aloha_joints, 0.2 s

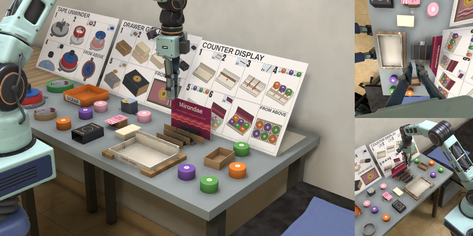R joints -16 39 -24 85 17 60 59, 587 -2 182, 0 0 -100, 94 34 0, 13. Torso joints 372. Base. Camera -462 -1049 739, 66 64 -40, 70 -71 0
[-0.279, 0.672, -0.417, 1.486, 0.291, 1.045, 1.023, 0.10, 0.372, 0.000, 0.000, 0.000]

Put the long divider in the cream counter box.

[-0.287, 0.753, -0.438, 1.401, 0.334, 1.062, 1.174, 0.10, 0.372, 0.000, 0.000, 0.000]
